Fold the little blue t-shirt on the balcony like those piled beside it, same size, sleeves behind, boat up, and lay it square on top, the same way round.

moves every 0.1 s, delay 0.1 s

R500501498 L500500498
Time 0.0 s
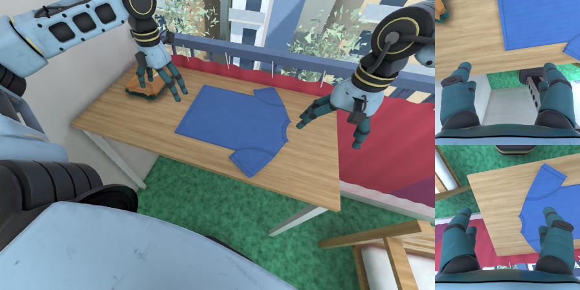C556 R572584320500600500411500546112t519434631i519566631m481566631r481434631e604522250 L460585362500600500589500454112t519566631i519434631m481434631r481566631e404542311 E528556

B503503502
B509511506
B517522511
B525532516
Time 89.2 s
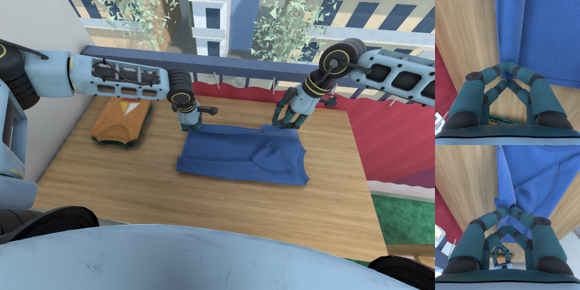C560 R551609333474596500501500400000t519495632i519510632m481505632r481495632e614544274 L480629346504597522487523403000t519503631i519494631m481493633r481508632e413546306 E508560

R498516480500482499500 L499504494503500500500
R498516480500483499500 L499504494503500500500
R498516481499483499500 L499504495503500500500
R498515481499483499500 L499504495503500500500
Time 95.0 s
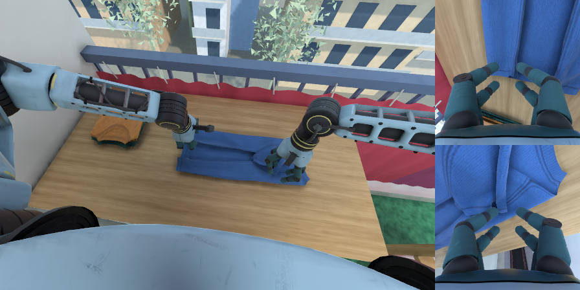C560 R551626300487598482578499438028t518478631i519522631m481522631r481478631e618549269 L478628333503595530489530405027t519522631i519478631m481478631r481522631e407546303 E508560

R507482499503512497500 L493482495491497501500
R507481499502511498500 L493481495491497501500
R507481499502510498500 L493482496492497501500
R506483499502508498500 L493484496493497501500
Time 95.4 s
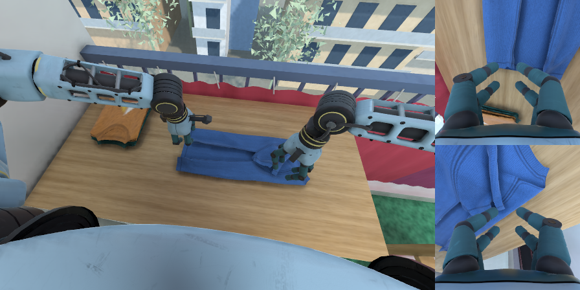C560 R553619300488599488568500427028t518478631i519522631m481522631r481478631e621547265 L475621331502598519493519402027t519522631i519478631m481478631r481522631e405542302 E508560

R506486499502507498500 L494486497494498501500
R504491499 L496491498
R502496499500502499500
hold
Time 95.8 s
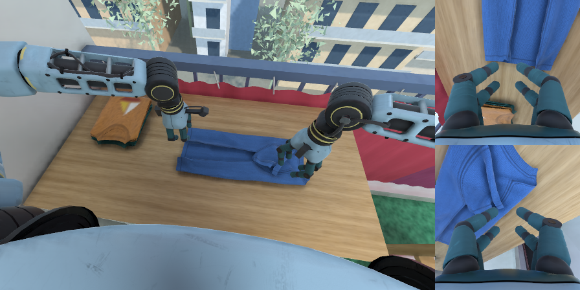C560 R555614300489599491561500421028t518478631i519522631m481522631r481478631e622545261 L473616330500599511495511401027t519522631i519478631m481478631r481522631e404540300 E508560

hold
hold
hold
B501504500
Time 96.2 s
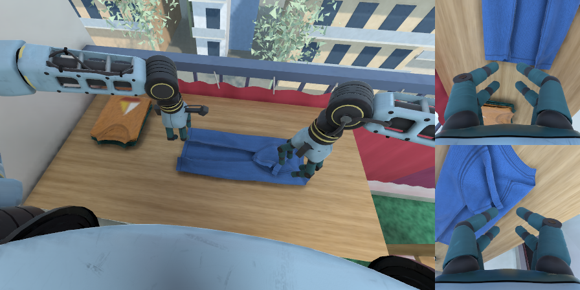C560 R555613300489599491561500421028t518478631i519522631m481522631r481478631e622545261 L473615330500599511495511401027t519522631i519478631m481478631r481522631e404540300 E508560

B504516501
B507530502
B509538502
B508535502
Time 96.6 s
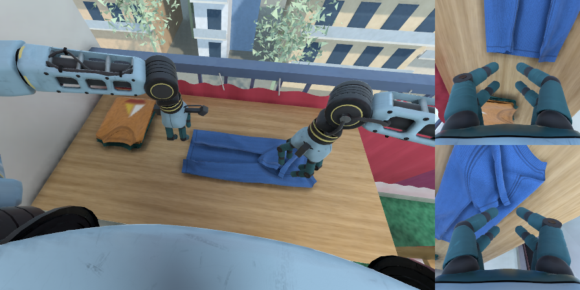C560 R554614301489599491561500421028t518478631i519522631m481522631r481478631e622545261 L472615331500599511495511401027t519522631i519478631m481478631r481522631e404540300 E508560

B505522501
hold
L508498495
hold
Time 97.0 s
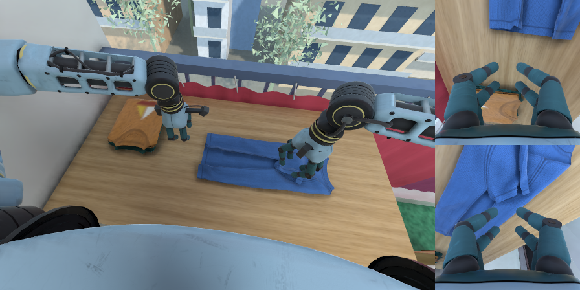C560 R557613300490599491561499421028t518478631i519522631m481522631r481478631e624545260 L474615330501599511495511401027t519522631i519478631m481478631r481522631e405540300 E508560

hold
hold
hold
hold
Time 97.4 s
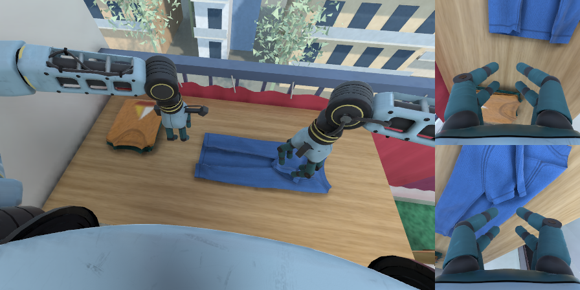C560 R556613300489599491561499421028t518478631i519522631m481522631r481478631e623545261 L473615330500599511495511401027t519522631i519478631m481478631r481522631e404540300 E508560

hold
R501501499
hold
hold
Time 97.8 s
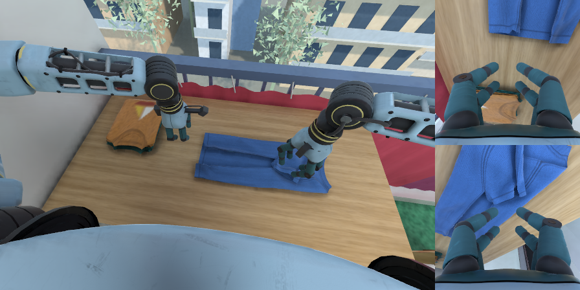C560 R555613300489599491561500421028t518478631i519522631m481522631r481478631e622545261 L473615330500599511495511401027t519522631i519478631m481478631r481522631e403540300 E508560

hold
R497501503500499500500t500499500i500502500m500502500r500498500 L501501496500503500500t500502500i500498500m500498500r500502500
R494501507500497500500 L503501493500506501500
R491501512501495500500 L504501491499509501500
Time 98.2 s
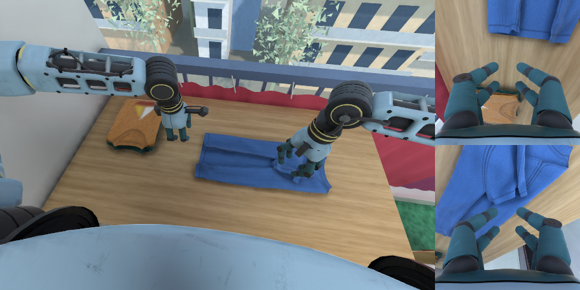C560 R555614301489599491562499421029t518477631i519523631m481523631r481477631e622545262 L473615330500599511493511401029t519523631i519477631m481477631r481523631e403540300 E508560

R489501514501495500500 L505501490499510501500
R488501515501494500500 L505501489499511501500
R487501516501494500500 L506501488499512501500
R486501517501493500500 L506501488499513501500
